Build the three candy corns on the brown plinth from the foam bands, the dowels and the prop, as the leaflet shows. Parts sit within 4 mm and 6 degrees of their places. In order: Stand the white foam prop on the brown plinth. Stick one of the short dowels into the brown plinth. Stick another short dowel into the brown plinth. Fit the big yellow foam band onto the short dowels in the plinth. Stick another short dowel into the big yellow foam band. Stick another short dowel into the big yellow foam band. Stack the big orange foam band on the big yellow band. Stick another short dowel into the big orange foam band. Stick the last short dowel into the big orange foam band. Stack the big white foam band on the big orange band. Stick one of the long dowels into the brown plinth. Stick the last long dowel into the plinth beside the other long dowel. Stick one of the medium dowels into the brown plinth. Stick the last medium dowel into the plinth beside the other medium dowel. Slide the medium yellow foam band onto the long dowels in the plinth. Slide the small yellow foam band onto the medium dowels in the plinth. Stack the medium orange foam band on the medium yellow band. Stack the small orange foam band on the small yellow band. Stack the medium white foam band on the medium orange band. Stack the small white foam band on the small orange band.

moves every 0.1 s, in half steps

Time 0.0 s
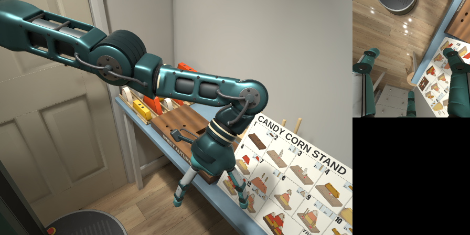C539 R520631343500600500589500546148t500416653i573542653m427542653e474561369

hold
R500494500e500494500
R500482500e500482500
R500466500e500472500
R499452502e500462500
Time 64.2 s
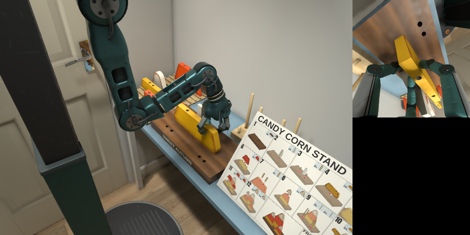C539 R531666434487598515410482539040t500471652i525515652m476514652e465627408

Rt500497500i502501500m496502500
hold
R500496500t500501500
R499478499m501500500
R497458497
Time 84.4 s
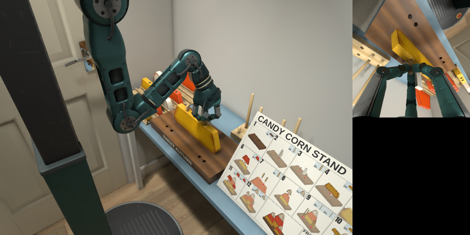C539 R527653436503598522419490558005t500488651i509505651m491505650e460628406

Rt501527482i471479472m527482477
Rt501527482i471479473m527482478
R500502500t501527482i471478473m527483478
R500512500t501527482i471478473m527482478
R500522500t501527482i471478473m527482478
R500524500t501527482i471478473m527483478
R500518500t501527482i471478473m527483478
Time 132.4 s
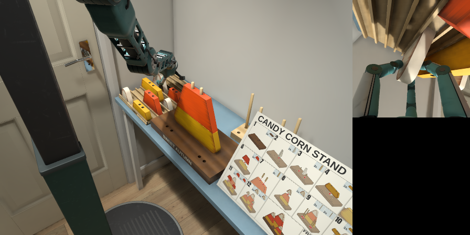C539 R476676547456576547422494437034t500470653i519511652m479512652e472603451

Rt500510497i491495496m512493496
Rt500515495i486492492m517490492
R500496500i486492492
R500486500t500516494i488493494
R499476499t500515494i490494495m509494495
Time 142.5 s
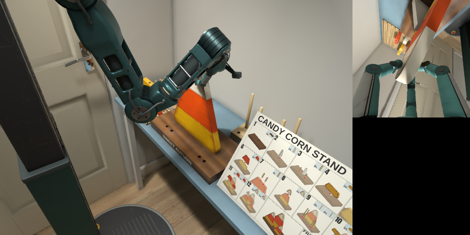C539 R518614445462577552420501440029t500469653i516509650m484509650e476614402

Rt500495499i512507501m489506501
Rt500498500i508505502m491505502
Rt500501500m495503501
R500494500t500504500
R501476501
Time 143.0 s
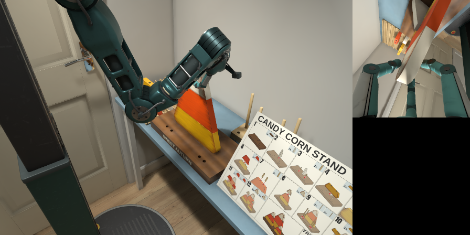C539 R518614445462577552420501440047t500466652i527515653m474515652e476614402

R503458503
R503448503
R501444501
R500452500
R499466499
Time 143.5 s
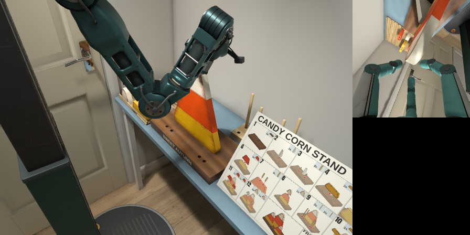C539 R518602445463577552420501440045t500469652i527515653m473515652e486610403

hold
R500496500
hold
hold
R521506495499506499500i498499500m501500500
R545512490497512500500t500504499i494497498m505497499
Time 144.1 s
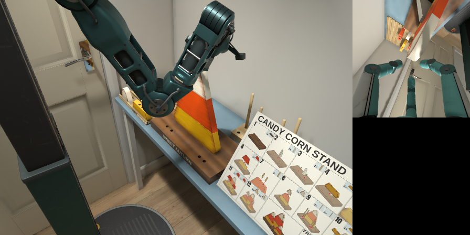C539 R520599445464577552419501441045t500469652i526515653m473515652e489609402

R566522482496516499500t500502500i498499500m501499500
R583532478491520498500t500502500i497498499m503499499
R590538476487524496500t500506499i493496498m507496498
R590540479486526495500t500504501i498499501m503498501
R593540479483528495500t500500501i500500501m499500501
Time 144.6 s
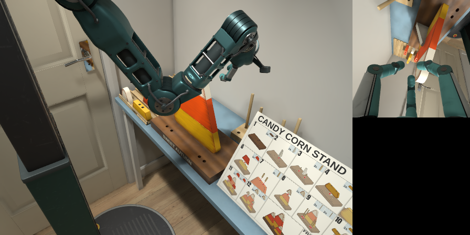C539 R542608439475582551409498458030t500475652i520511651m480512651e493606401

R590540479480530495500t500503499i496498499m504498499
R591540481476532494500t500501500i499500500m501500500
R591540481473532491500t500505498i495497498m505497498
R591540481468532490500t500500501i500500501m499500501
R593540482466534490500t500503501i499499501m502499501
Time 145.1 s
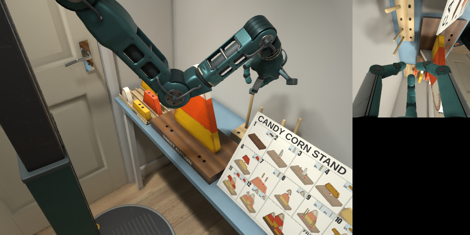C539 R567619433491593536401496486025t500478651i517510651m482510651e500602405

R591540483465534487500
R590542482467532486500t500503499i497498499m503498499
R590544479471530487500t500502500i499500500m501499500
R588544478477528487500t500501500
R585544478485524486500
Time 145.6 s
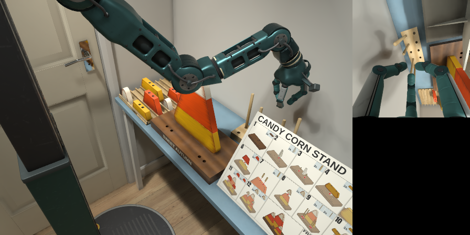C539 R592631426507599509401505515022t500480652i517510652m483510652e509594412

R578542480491518489500
R557534485495514493500
R536526490498508493500
R518514495500504494500
hold
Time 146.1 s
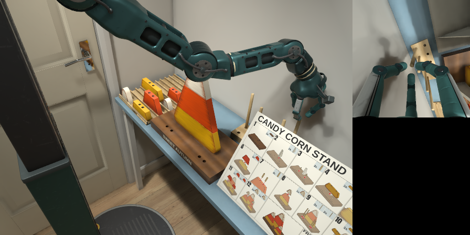C539 R606640422513599504404512525022t500480652i517510652m483510652e516586413

hold
R499500501500500500500
hold
hold
hold
R500522500
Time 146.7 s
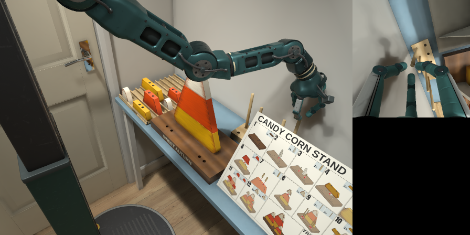C539 R606640422514599504404512525022t500480652i517510652m483510652e516586413

R500542500
R500542500
R500530500
R500516500
hold
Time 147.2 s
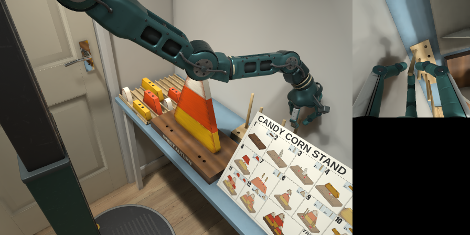C539 R606649422513599504404512525022t500480652i517510652m483510652e517585413

R500500500
Rt500503500i498499500m502499500
Rt500505500i496498500m504498500
Rt500505500
Rt500505500i496498500m504498500
Ri496498500m504498500
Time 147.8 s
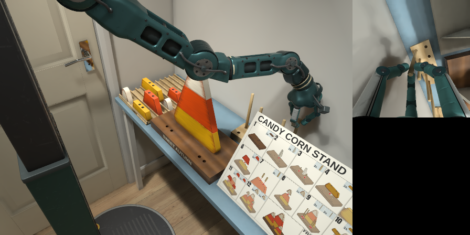C539 R606649422514599504404512525013t500486652i513508652m487508652e517585413

Rt500508496i490494495m510494495
Rt500517491i479488486m521488486
Rt500519489i477487483m523487483
R500496500t500517491i478488485m522488485
R500482500
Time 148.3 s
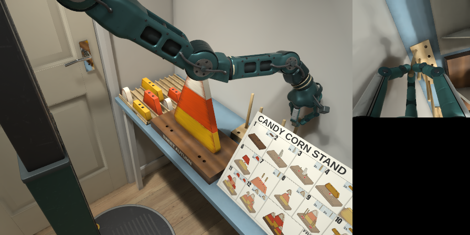C539 R606648422514599504404512525006t500490651i510506651m490506651e517585413

R500470500
R499466501t500515491
R499470501i480488486m520488486
R500482500
Ri480489487m520489487
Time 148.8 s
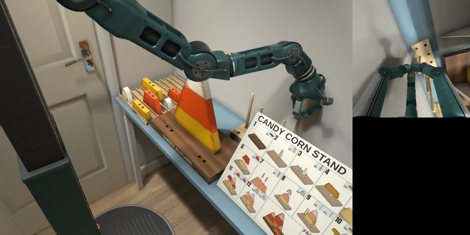C539 R606641422514599504404512525006t500490651i510506651m490506651e516586413

hold
hold
R492480503499500501500
R480456506
R461442510499498504500
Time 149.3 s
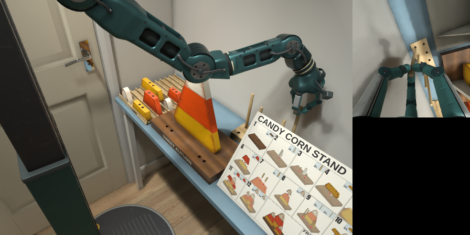C539 R604637423513599503404512525006t500490651i510506651m490506651e515587413

R441436514500496508500
R424442512499496510500
R412450504499496510500
R405464497499496513500
R402474491498496511500
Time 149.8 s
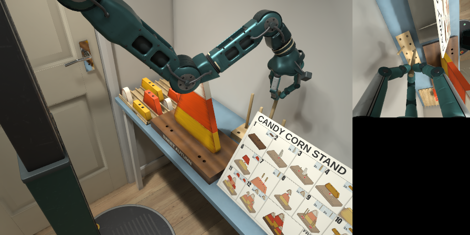C539 R581621424505600503402504522006t500490651i510506651m490506651e506596413

R400486487498496511500
R400494484498496511500
R400502482496496510500
R400508482496496510500
R400516482495498509500
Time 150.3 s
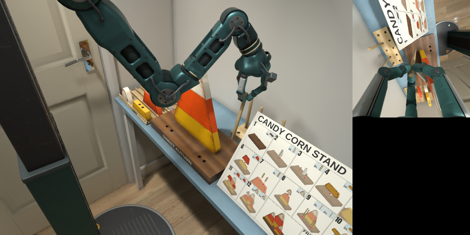C539 R556621420498600501402498518006t500490651i510506651m490506651e492606411

R400520484496498507500
R400524490497496506500
R401528493
R404532501497498503500
R404534513497496500500
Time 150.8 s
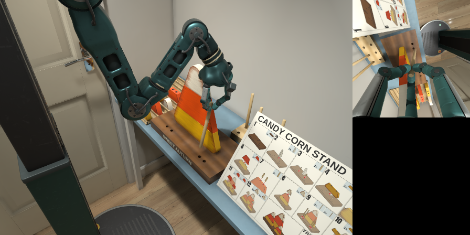C539 R529628418495600498401495516006t500490651i510506651m490506651e469615407

R408532527500496497500
R412530539501498496500
R420528554503498494500
R428524567504496493500
R440520578505496491500
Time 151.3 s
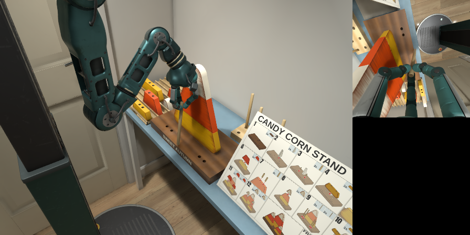C539 R505635430501600498401501513006t500490651i510506651m490506651e448617398

R450516584508498491500
R460512588508498491500
R468510585507498493500
R477510566504498496500
R488510543503498497500
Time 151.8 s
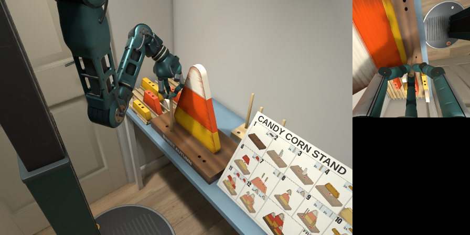C539 R495639452509600504401509511006t500490651i510506651m490506651e451617400

R495506520
R499502504503500500500
R500500500i479489486m520490486
Ri479489486m520490486
Ri479490486m520490486
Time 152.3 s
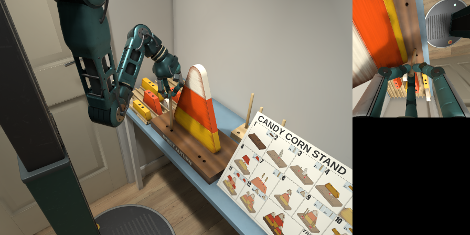C539 R495640455510599505401509511006t500490651i510506651m490506651e451617401

Ri479489486m521490486
Ri479489486m521489486
Ri479489486m521489486
Ri479489486m521490486
Ri479489486m521490486
Ri479489486m521490486
R500504497i479489486m521490486
R500506497i479489486m521490486
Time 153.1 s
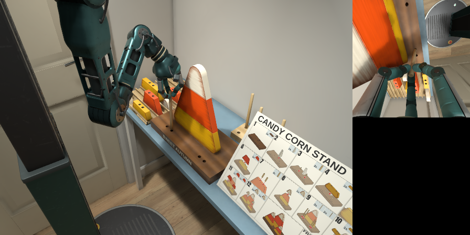C539 R495640454510599505401509511006t500490651i510506651m490506651e451617400

R500508497i479489486m521490486
R499510499i479489485m521490486
R499516499i479489485m521490486
R499518499i479489486m521490486
R499514499i479489486m521490486
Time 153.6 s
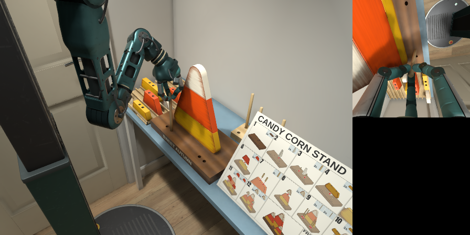C539 R495643454510599506401510511005t500490651i510506651m490506651e450617398

Rt500516491i477489485m523489485
Rt500517490i476488484m524488484
Ri476488483m524488483
Ri476488483m524488483
Ri476488483m524488483
Rt500518489i476488483m524488483
R499512501i476488483m524488483
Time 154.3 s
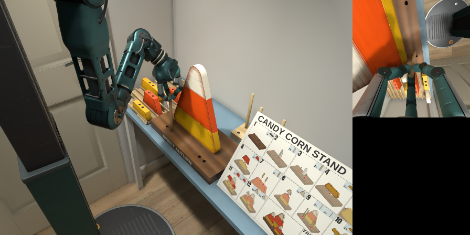C539 R495643454510599506401510511005t500490651i510506651m490506651e450617398

R499514501496500502500i476488483m524488483
R499514501i475488483m525488483
Ri475487482m525488482
Ri474487482m526487482
Ri474487482m526487482
Rt500519489i474487482m526487482
Ri474487482m525488482
Rt500518489i475487482m525488482
R503506500i475488482m525488483
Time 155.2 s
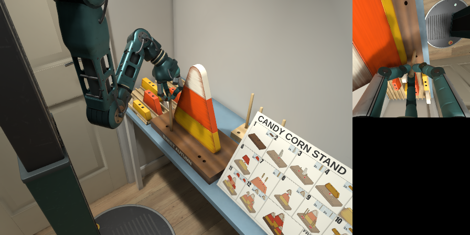C539 R494643454510599505401510511005t500490651i510506651m490506651e450617399

R504500501t500514492i480490488m520491488
R503500503t500505498i493496497m507497497
R501500501t500499500i500500499m500500499
Ri501500500m499500500
Rt500499499i501501499m499501499
Rt500498500i501501500m499501500
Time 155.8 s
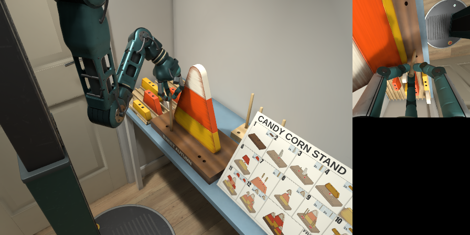C539 R495643455510599504401509511010t500488651i512507651m488507651e451617400

Rt500497500i502501500m498501500
Rt500498500i502501500m498501500
Rt500498500
Rt500498500
R500498500t500497501i502501501m499501501
R500484500t500497501
R500468500m499501501
